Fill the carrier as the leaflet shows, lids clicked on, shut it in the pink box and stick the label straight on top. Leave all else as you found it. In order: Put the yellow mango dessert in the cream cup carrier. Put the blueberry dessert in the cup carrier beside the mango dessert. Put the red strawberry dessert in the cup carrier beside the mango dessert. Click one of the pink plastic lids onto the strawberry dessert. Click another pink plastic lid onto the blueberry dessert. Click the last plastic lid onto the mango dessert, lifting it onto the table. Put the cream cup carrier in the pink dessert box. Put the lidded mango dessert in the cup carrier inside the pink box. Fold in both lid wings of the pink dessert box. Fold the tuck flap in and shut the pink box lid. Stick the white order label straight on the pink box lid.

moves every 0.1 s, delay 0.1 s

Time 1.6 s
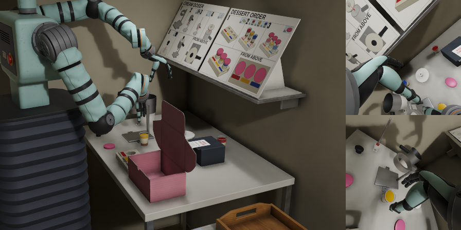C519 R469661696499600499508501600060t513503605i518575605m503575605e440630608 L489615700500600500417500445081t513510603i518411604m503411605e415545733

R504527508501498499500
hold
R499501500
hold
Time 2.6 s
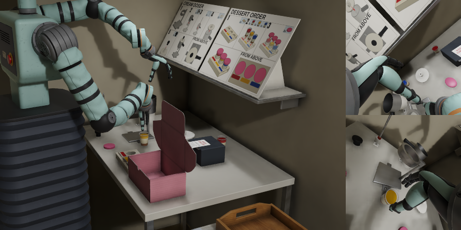C519 R470668699500600500506500600060t513503605i518575605m503575605e440630610 L489615700500600500417500445081t513510603i518411604m503411605e415545733

R499500500t500499500m500499500
R499508500t500504500i500495500m500495500
R499517500
R499519499m500495500e494503502
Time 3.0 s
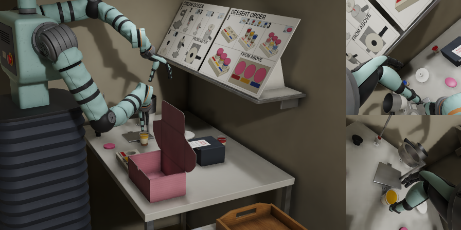C519 R470671699500600500506500600056t513504605i518573605m503573605e440630610 L489615700500600500417500445081t513510603i518411604m503411605e415545733

R499516499t500504500i500495500m500495500
R499515500i500495500m500495500
R499513501t500504500i500495500m500495500
R499507500t500504500i500495500m500495500
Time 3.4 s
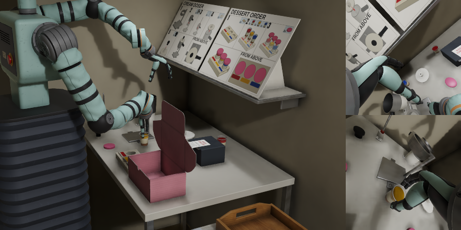C519 R471679698500600500506500600046t513508605i518567605m503567605e438631611 L489615700500600500417500445081t513510603i518411604m503411605e415546733

Rt500504500i500495500m500495500
Rt500504500i500495500m500495500
Rt500504500i500494500m500495500
Rt499500500i500497500m500499500
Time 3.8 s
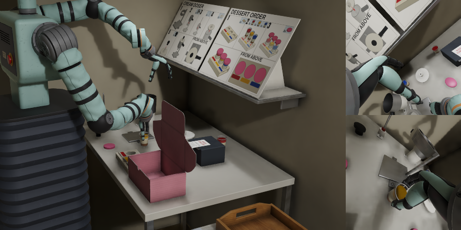C519 R471680698500600500506500600037t513512605i518562606m503562605e438631611 L489615700500600500417500445081t513510603i518411604m503411605e415546733

Rt500507499i500496499m500499499
Rt501514498i500493498m500497499
R499496500t502520496i500490497m500495498
R499485500
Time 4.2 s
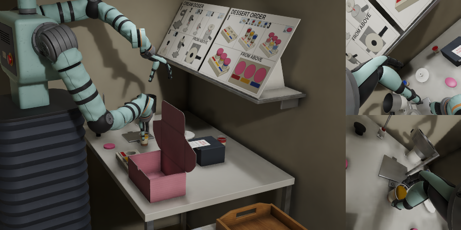C519 R471680698500600500506500600035t513513605i518561605m503561605e438631611 L489615700500600500417500445081t513510603i518411604m503411605e415546733

R498474498500501500500t501519496i499488497m500493498
R496472487500505500500i499487497
R495476474500509500500
R494484463500512500500
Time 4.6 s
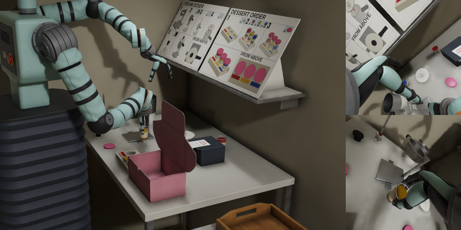C519 R470670694500600500511500599034t513514604i518560605m503561605e436632604 L489616700500600500417500445081t513510603i518411604m503411605e415546733

R493490457500515500500e473507467
R493492454500516500500e469506467
R493492454500516500500
R493492455499516500500
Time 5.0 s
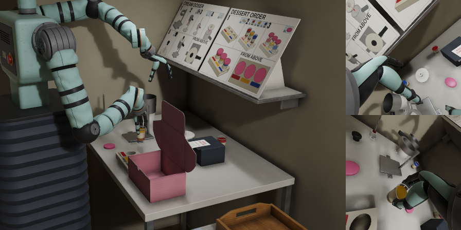C519 R468666675500600501533499594034t513514604i518560605m503561605e423635589 L489615700500600500417500445081t513510603i518411604m503411605e415546733

R493493456499515500500
R493495456499515500500
R493500460499514500500
R495514475500509500500
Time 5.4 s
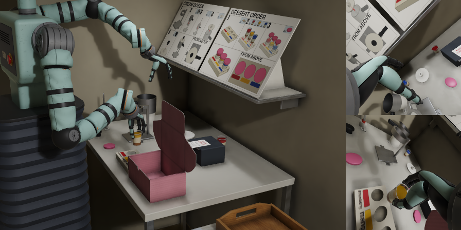C519 R465664656500600500554500584034t513514604i518560605m503561605e410633576 L489615700500600500417500445081t513510603i518411604m503411605e415546733

R497524489500504500500
R499517497
hold
hold
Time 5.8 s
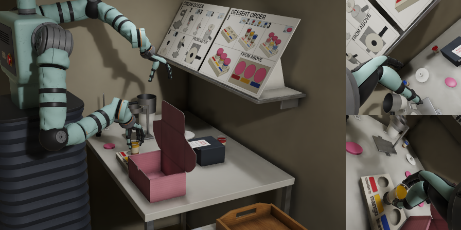C519 R465671651500600500559500581034t513514604i518560605m503561605e407632574 L489615700500600500417500445081t513510603i518411604m503411605e415546733

R498498500
hold
hold
hold
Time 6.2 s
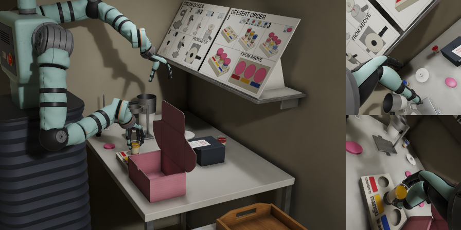C519 R465671651500600500559500581034t513514604i518560605m503561605e407632574 L489615700500600500417500445081t513510603i518411604m503411605e415546733

hold
hold
R499503501
R500509501
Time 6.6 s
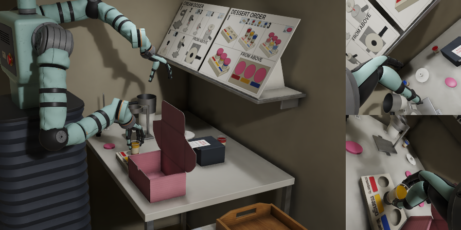C519 R465672651500600500559500581034t513514604i518560605m503561605e407632574 L489615700500600500417500445081t513510603i518411604m503411605e415546733

R500511500
R499511500
R499511500
R499510500
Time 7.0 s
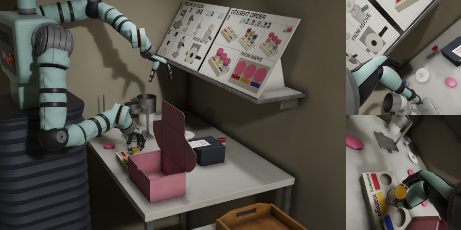C519 R465678651500600500559500581034t513514604i518560605m503561605e407632574 L489615700500600500417500445081t513510603i518411604m503411605e415546733

R499506500
Rt502518496
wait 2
Rt501509499i499494499m500496499
Rt499500500i500500501m500500501
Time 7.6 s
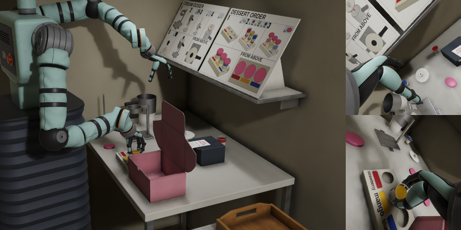C519 R465680651500600500559500581034t513514604i518560605m503561605e407632574 L489615700500600500417500445081t513510603i518411604m503411605e415546733

Rt500499500i500501500m500501500
Rt500499500i500501500m500502500
Rt500498500i500502499m500502499
Rt500498500i500503500m500503500
Rt500493500i500509500m500509500
Rt500495500
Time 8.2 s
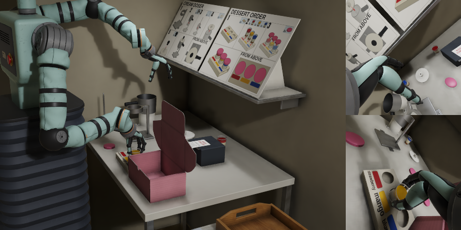C519 R465680651500600500559500581043t513510604i518566605m503566605e407632574 L489615700500600500417500445081t513510603i518411604m503411605e415546733

Rt500497500
Rm501502500
hold
hold
R499485501t500495500i500506500m500506500e498501503 L501481513t500495501i500505501m500506500
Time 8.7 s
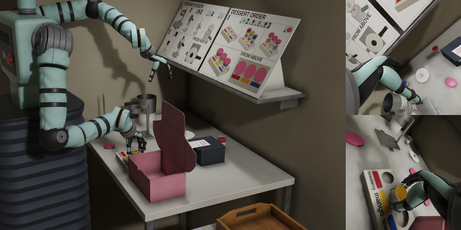C519 R465680651500600500559500581052t513506604i518571605m504571605e407632574 L489615700500600500417500445081t513510603i518411604m503411605e415546733

R499471500 L503463526t500489501i500511501m500511500
R499466495t500495500 L503457531t500492501i500512501m500512500
R500466488500501500500 L502460529t500495500i500504500m500505500
R503468476500502500500m500501500 L501475517t500496500i500503500m500504500
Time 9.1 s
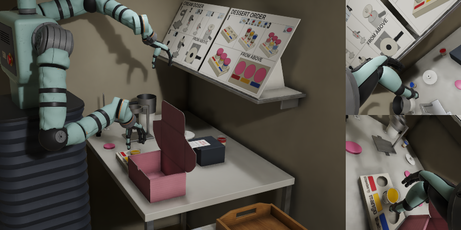C519 R465666648500600500560499580063t513501605i518577605m503577605e407631572 L491599712500600500417500445067t513501605i518423606m503422605e410538740

R505470466499502500500 Lt500495501i500502500m500501500
R506472462500503500500 Lt501481500i500512500m500507500
R506473461500503501500 Lt500498500i500501500m500501500
R505472462500502501500e501480471 Lt500487499i500508500m500505500
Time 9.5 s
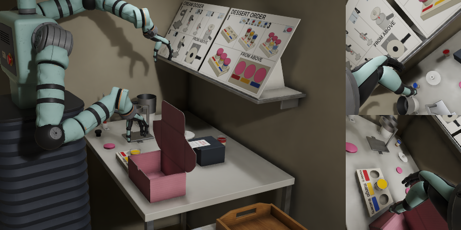C519 R468654632500600500563500578064t512501605i518577605m503577605e408624559 L491597713500600500417500445049t513489605i518429606m503426605e410537741

R505471463500503500500 L498498501t499508499i500495500m500498500
R505472463499503500500
R505472463499503500500
R506472462e494472475 Lt500504500
